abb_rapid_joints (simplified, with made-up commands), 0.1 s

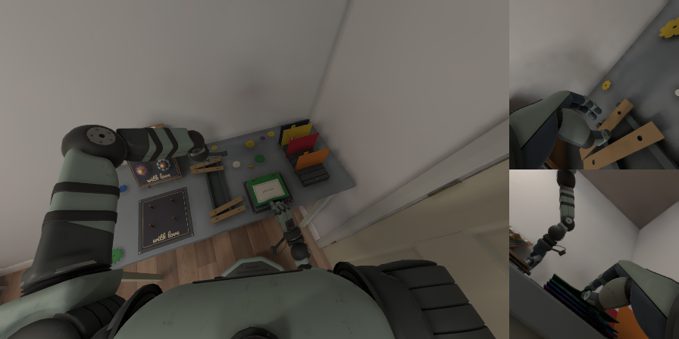R joints -8 31 115 90 -64 -38 -142, 371 -100 39, 89 40 -21, 23 1 97, 0, tips 14 32 104, 15 43 106, 5 38 53, -9 36 47. L joints 99 15 45 81 45 22 -6, 604 157 43, 0 0 -100, -96 -28 0, 28, tips 12 -19 105, 20 -60 106, 5 -59 106, -9 -34 56. Torso joints 765. Base. Head -6 57. Camera 124 -8 684, 53 -5 -84, -10 -99 0
T_ROB_R: MoveAbsJ [-7.6,30.8,115.0,90.3,-64.2,-38.0,-141.5], v10, fine, tool0;
T_ROB_R: g_MoveTo 0.0;
T_ROB_R: Set_thumb [13.7,32.1,104.3];
T_ROB_R: Set_index [14.9,43.1,105.6];
T_ROB_R: Set_middle [5.1,37.8,52.8];
T_ROB_R: Set_ring [-9.1,35.8,46.7];
T_ROB_L: MoveAbsJ [99.4,14.8,44.6,80.6,44.6,21.6,-6.2], v10, fine, tool0;
T_ROB_L: g_MoveTo 27.8;
T_ROB_L: Set_thumb [12.5,-19.1,104.6];
T_ROB_L: Set_index [20.4,-59.6,105.6];
T_ROB_L: Set_middle [4.8,-59.4,105.9];
T_ROB_L: Set_ring [-8.7,-34.1,55.7];
Set_torso [765.0];
Set_base [0.0,0.0,0.0];
Set_head [-5.8,57.4];

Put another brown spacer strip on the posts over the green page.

T_ROB_R: MoveAbsJ [-8.1,31.1,115.5,91.0,-63.1,-37.5,-142.2], v30, fine, tool0;
T_ROB_R: Set_thumb [13.7,32.1,103.3];
T_ROB_R: Set_index [13.9,44.2,105.6];
T_ROB_R: Set_middle [5.2,37.8,52.8];
T_ROB_R: Set_ring [-9.1,35.8,46.6];
T_ROB_L: MoveAbsJ [99.4,14.8,44.5,80.7,44.6,21.8,-6.1], v10, fine, tool0;
T_ROB_L: g_MoveTo 27.9;
T_ROB_L: Set_thumb [12.6,-18.4,104.6];
T_ROB_L: Set_index [20.3,-59.5,105.6];
T_ROB_L: Set_ring [-8.7,-34.1,55.4];
